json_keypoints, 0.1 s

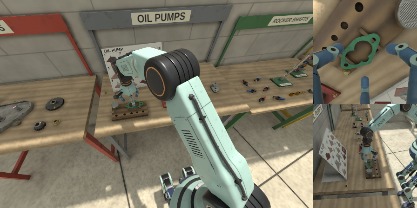R 539 231 68, 0 0 -100, 98 18 0, 84, tips 0 -50 147, 43 25 146, -44 25 147. Base. Camera 47 191 633, 59 -16 -79, -25 -97 0
{"arm": {"points": [538.3, 231.6, 187.7, 487.4, 222.0, 67.6, 589.8, 240.8, 67.8], "thumb": [0.0, -50.0, 147.1], "index": [43.3, 24.8, 146.5], "middle": [-43.5, 25.4, 146.7]}, "base": [0.0, 0.0, 0.000]}

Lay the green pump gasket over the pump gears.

{"arm": {"points": [538.2, 231.6, 175.7, 487.1, 222.0, 55.5, 590.0, 240.8, 55.8], "thumb": [0.0, -50.2, 147.1], "index": [43.5, 25.1, 146.5], "middle": [-43.9, 25.5, 146.7]}}
